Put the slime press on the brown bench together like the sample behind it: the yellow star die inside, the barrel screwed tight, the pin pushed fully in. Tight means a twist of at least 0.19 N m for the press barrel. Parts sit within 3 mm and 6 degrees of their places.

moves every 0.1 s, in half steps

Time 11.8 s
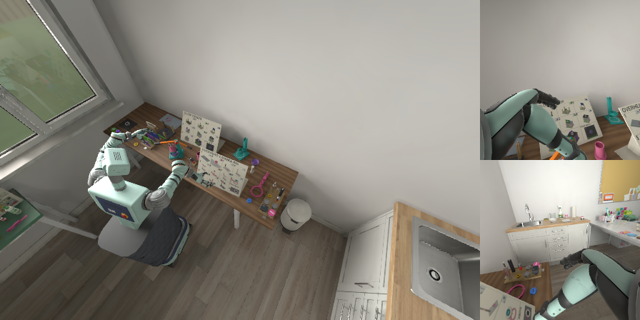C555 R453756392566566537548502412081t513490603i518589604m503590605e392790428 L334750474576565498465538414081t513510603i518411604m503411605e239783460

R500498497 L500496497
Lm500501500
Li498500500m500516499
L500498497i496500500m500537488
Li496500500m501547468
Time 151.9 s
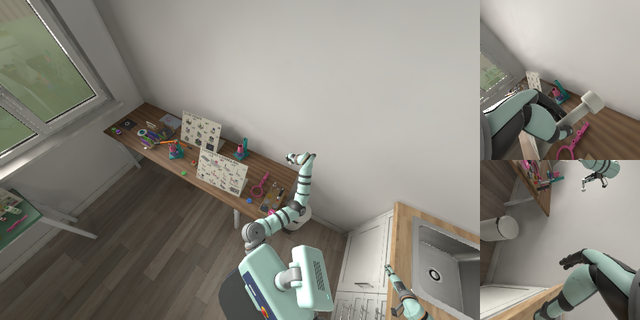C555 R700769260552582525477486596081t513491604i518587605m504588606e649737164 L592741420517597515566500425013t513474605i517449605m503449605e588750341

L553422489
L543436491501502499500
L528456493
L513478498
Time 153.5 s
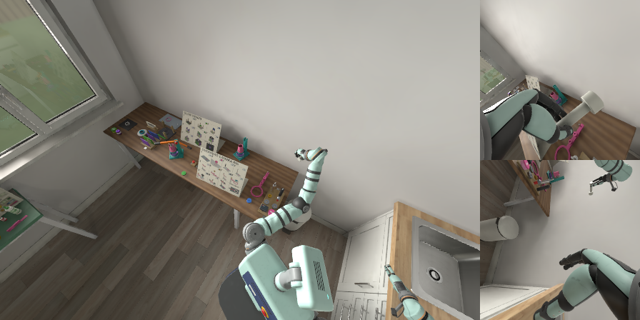C555 R700769260552582525477486596081t513491604i518587605m504588606e649737164 L601729418518597515565500424013t513474605i517449605m503449605e588734340

B498507500
B496513500
B494518500
B493522500
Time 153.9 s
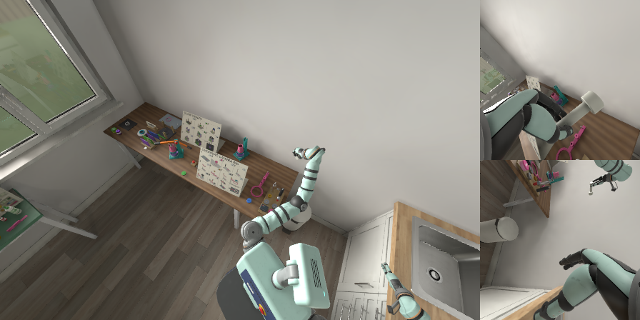C555 R696770263552582525477485596081t513491604i518587605m504588606e644736167 L597729421518597516565500424013t513474605i517449605m503449605e583734344

B491527500
B490532499
B489536499
B487540500
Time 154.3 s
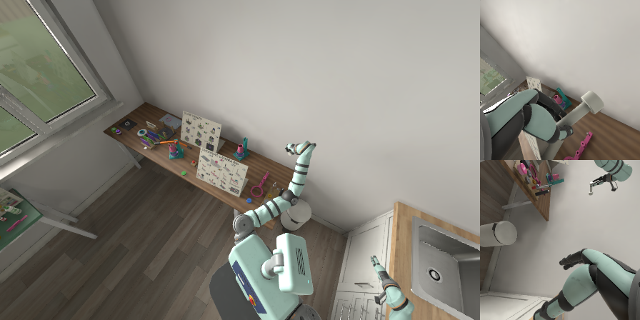C555 R685769272552582525477485596081t513491604i518587605m504588606e633737176 L586729430518597516565500424013t513474605i517449605m503449605e572734353

B485545500
B484549500
B484552500
B483555500
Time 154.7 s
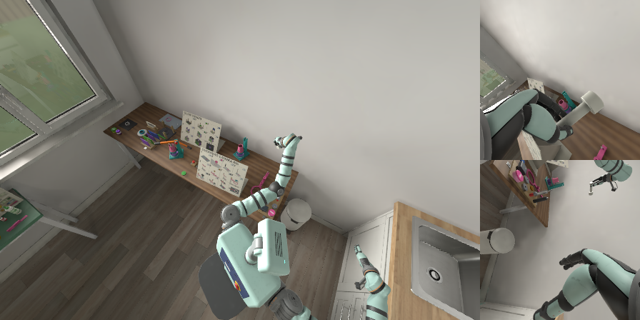C555 R667769285552582525477485596081t513491604i518587605m504588606e615736189 L567729444518597515565500424013t513474605i517449605m503449605e554734366

B481558500
B480561500
B480563499
B479565499
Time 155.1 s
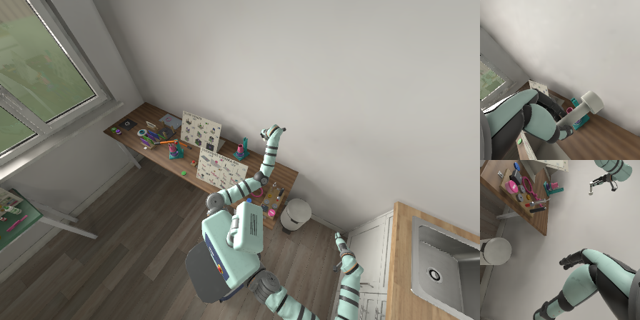C555 R644769302552582524477485596081t513491604i518587605m504588606e592737206 L545729461518597515565500424013t513474605i517449605m503449605e532734383

B478567500
B478568500
B479569500
B478569500
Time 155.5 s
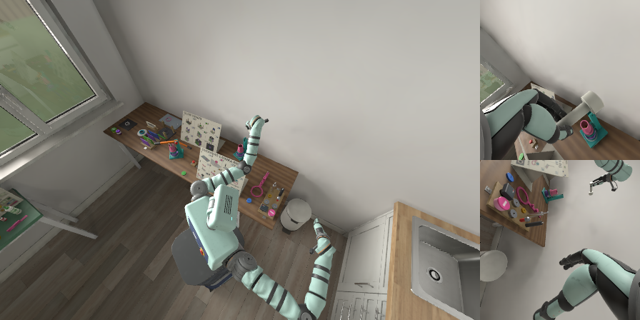C555 R619769322552582524478485596081t513491604i518587605m504588606e567737226 L520729480518597515565500424013t513474605i517449605m503449605e507734403

B478569499
B478569499
B478568500
B478566500
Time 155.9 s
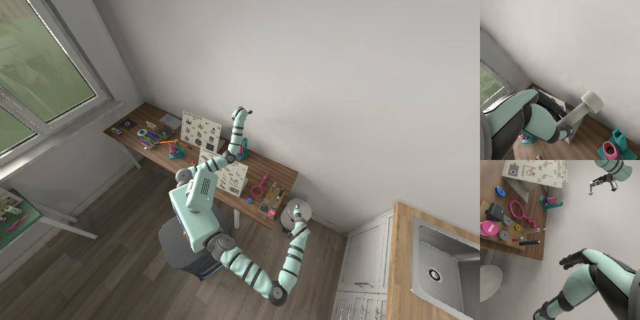C555 R594769341552582524478486596081t513491604i518587605m504588606e541737246 L495729500518597515565500424013t513474605i517449605m503449605e481734422

B479565500
B480564500
B481561500
B481558500
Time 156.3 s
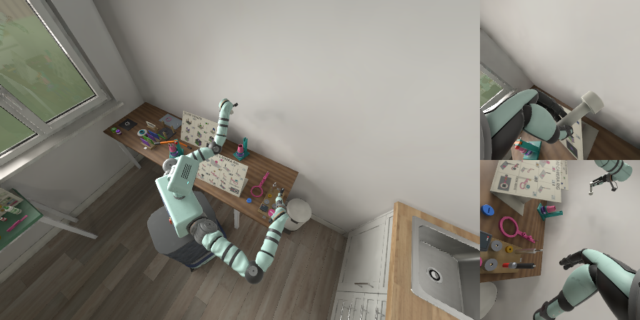C555 R570769360552582524478486596081t513491604i518587605m504588606e518737264 L471729519518597515565500424013t513474605i517449605m503449605e458734441

B482556499
B483553499
B484550500
B485546500
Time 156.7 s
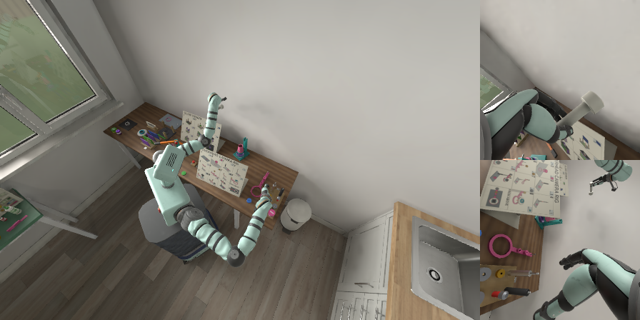C555 R550769375552582524478486596081t513491604i518587605m504588606e498737279 L452729534518597515565500424013t513474605i517449605m503449605e438734456

B487542500
B488537500
B490533500
B491528500
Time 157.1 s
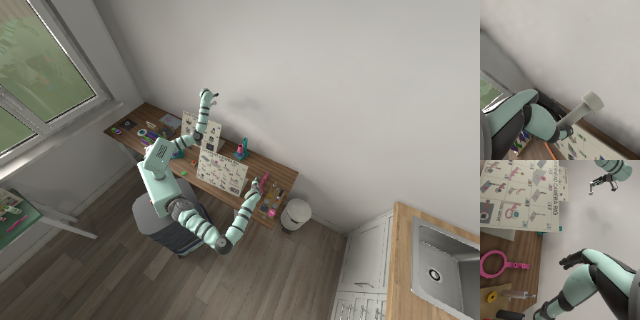C555 R536769386552582524478486596081t513491604i518587605m504588606e484737290 L437729545518597515565500424013t513474605i517449605m503449605e424734467

B492524499
B494519500
B496514500
B497508500
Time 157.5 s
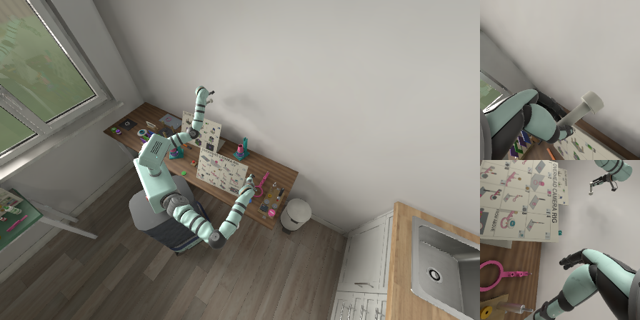C555 R528769392552582524478486596081t513491604i518587605m504588606e476737296 L430729551519597515565500424013t513474605i517449605m503449605e417734473

hold
Lt502487497i500508498
hold
hold
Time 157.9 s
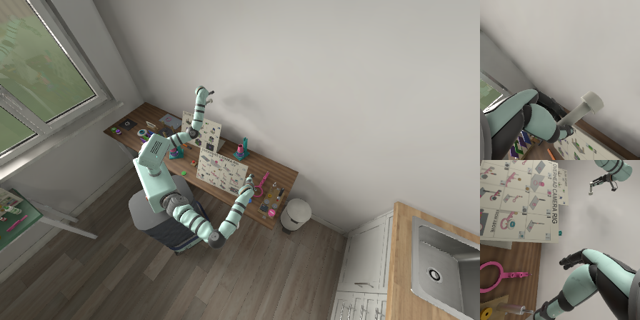C555 R529770392552582524478485596081t513491604i518587605m504588606e476737296 L430729551518597515565500424013t513474605i518449606m503449605e416734473

hold
hold
R496502502 L496504502
R499518501e509528505 L499518501e508514497
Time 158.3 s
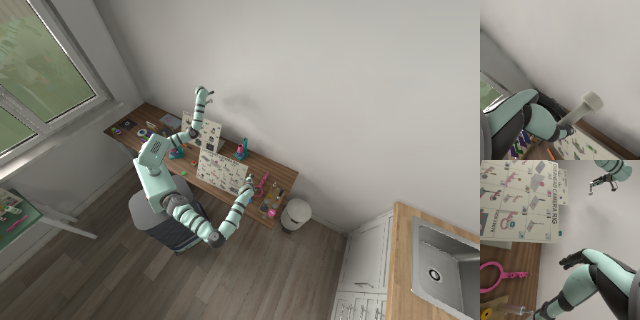C555 R528770392552582524478486596081t513491604i518587605m504588606e476737296 L430729551518597515565500424013t514474605i518449606m503449605e416735473

R500536500499500501500e512550505 L501536501499500501500e518530495
R501548501e510560504 L503548503e522546496
R501548501e509558502 L501550501e522550496
R497540500e506548500 L497542500e521546495
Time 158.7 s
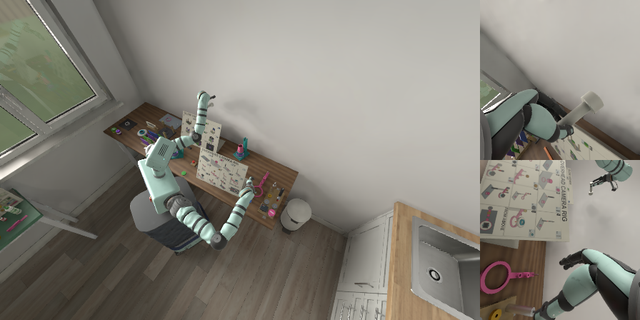C555 R529781392551583524478486597081t513491604i518587605m504588606e477748296 L431740551517597514564500424013t514474605i518449606m503449605e421744472

R493528499e506540500 L491528498e520538496
R491514498501500499500e504536501 L487514496501500499500e517526499
R494498497e503522500 L490498496e508508500
Le501496499
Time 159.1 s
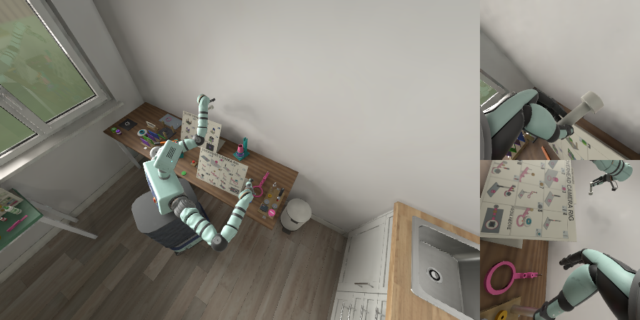C555 R529785392552582524478486597081t513491604i518587605m504588606e477754295 L430744551518597515564500423013t514474605i518449606m503449605e425750471

hold
hold
hold
L495476509510506495500
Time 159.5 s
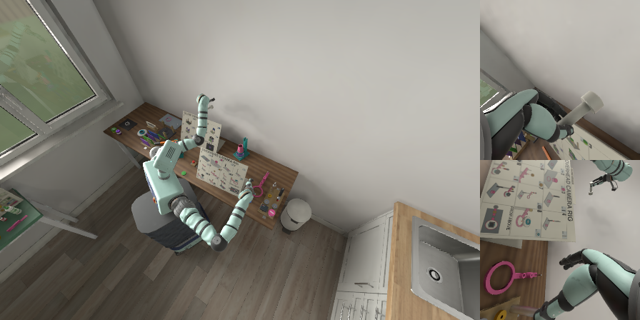C555 R528785392552582524478486596081t513491604i518587605m504588606e477754295 L430744551518597515564500424013t514474605i518449606m503449605e425749470

R497498500 L489448515522510490500
L484432518528514487500
L484428521529516486500
L488430519531516487500
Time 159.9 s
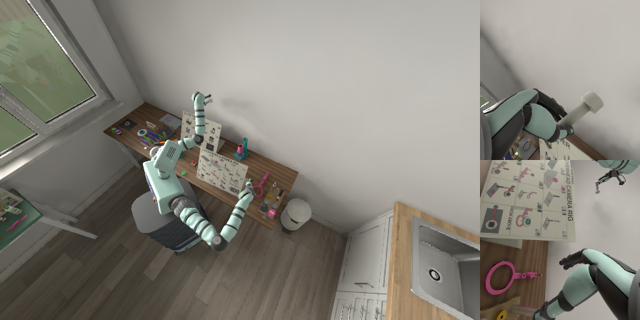C555 R528785392552582524478486596081t513491604i518587605m504588606e477754295 L428730555529591531557510418013t514474605i518449606m503449605e424747472

L494432516531518490500
L498436511532520494500t500487496i499509497m500504499
L500438508532520497500
L503440508531520498500
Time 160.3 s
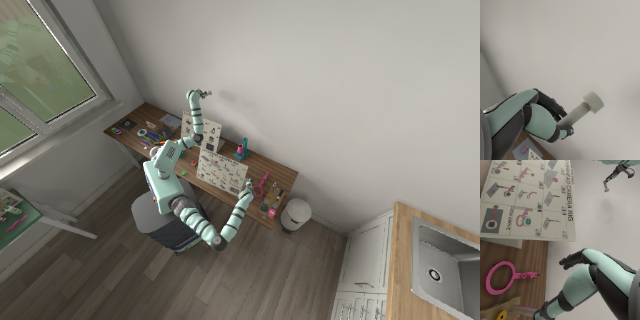C555 R528785392552582524478486596081t513491604i518587605m504588606e477754295 L429716558539580546545527415013t513474605i518449606m503449606e422746474

L505440507531520498500
L509444502531520501500
L511450499531520504500
L514452496531520504500
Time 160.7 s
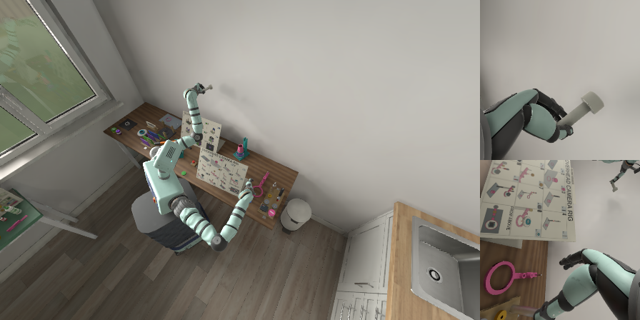C555 R528785392552582524478486596081t513491604i518587605m504588606e477754295 L432703559545568557531548418013t513474605i517449606m503449606e421746476

L515454495530520506500
L517456493532520507500
L519458491532520507500
L521462489530518508500
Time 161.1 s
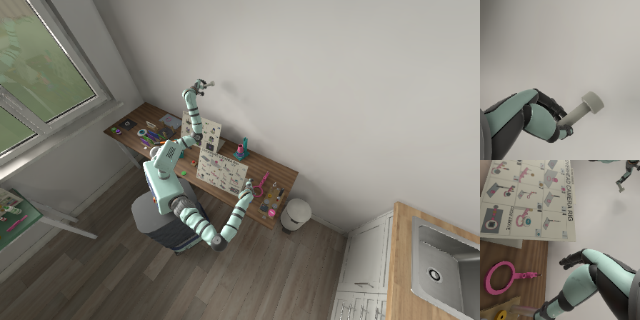C555 R528785392552582524478486596081t513491604i518587605m504588606e477754295 L436693558551557565516568428013t513474605i517449606m503449606e421748478

L524466489530518511500
L526468486530518511500
L528470484532518510500
L529474483532518510500
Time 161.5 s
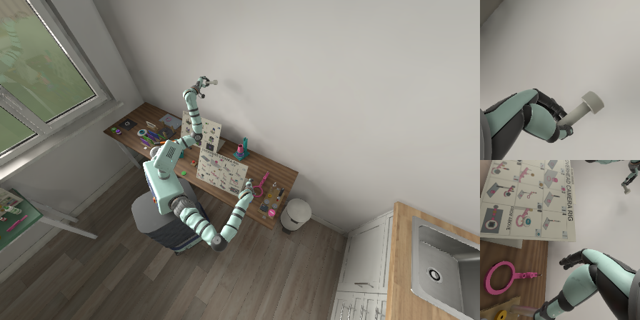C555 R528785392552582524478486596081t513491604i518587605m504588606e477754295 L443686555555545570501584445013t513474605i517449606m503448606e420751481

L529478483532516513500
L530482481532516513500
L532486480530518511500
L533490479532516513500
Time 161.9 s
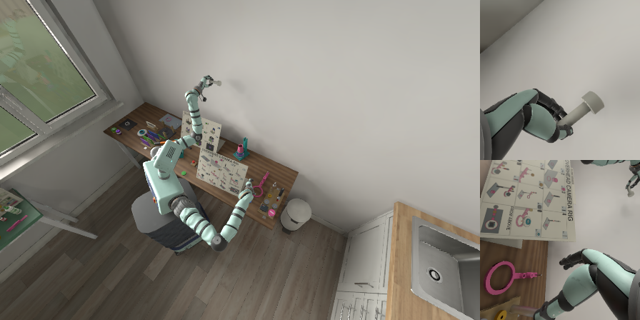C555 R528785392552582524478486596081t513491604i518587605m504588606e477754295 L451681550560534572486594467013t512474605i517449606m503448606e418755484

L533492479532516513500
L536498478530516511500
L534500480527514511500
L521502486517510508500
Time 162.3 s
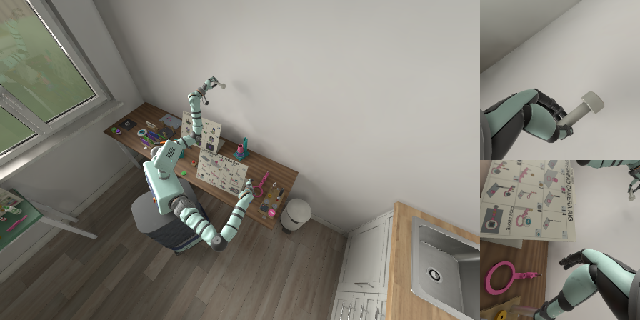C555 R528785392552582524478486596081t513491604i518587605m504588606e477754295 L460680545565523572475596492013t512474605i517449606m503448606e415759488

L504500496
hold
hold
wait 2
L496496502
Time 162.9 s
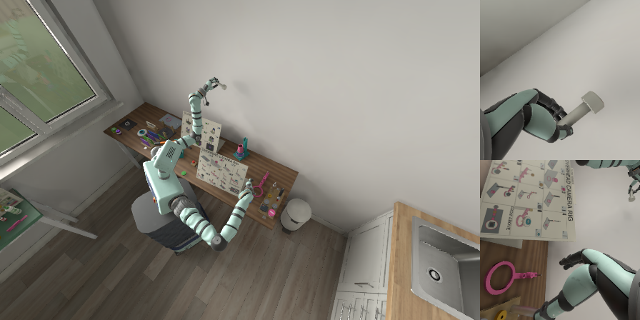C555 R528785392552582524478486596081t513491604i518587605m504588606e477754295 L461681545566522571473596495013t512474605i517449606m503448606e415760489

hold
L494496500
hold
Lt502487496m501505498
hold
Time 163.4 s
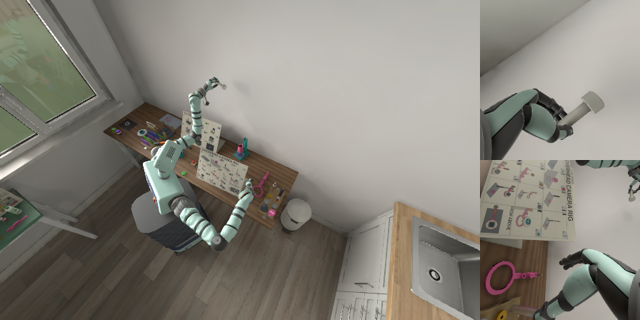C555 R528785392552582524478486596081t513491604i518587605m504588606e477754295 L461681545566522571473596495013t513474605i517449606m504448606e415760489

L505500494509502502500
L523506483522508509500
L537512477530514511500
L543520474532514513500
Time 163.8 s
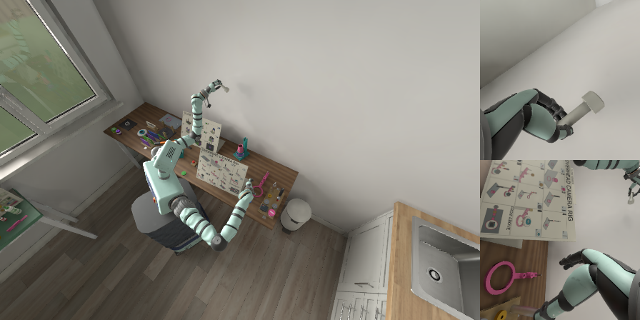C555 R528785392552582524478486596081t513491604i518587605m504588606e477754295 L467683541570514570467594513013t513474605i517449606m504448606e413763491

L543526474532514513500
L544532475532514513500
L544540475532514513500
L548550473533514514500
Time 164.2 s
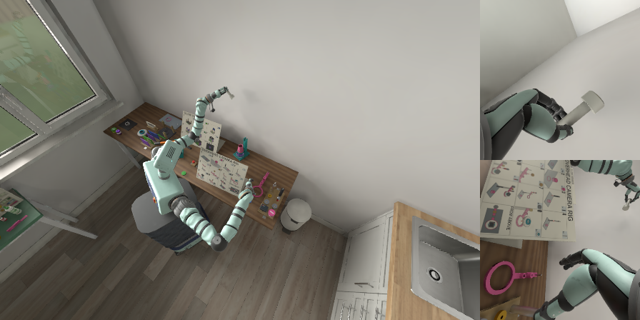C555 R528785392552582524478486596081t513491604i518587605m504588606e477754295 L478691535575505566461583539013t513474605i517449606m504448606e408769496

L550560472532514515500
L548570473529514516500
L547578472531512517500
L545584474529512518500e482530508
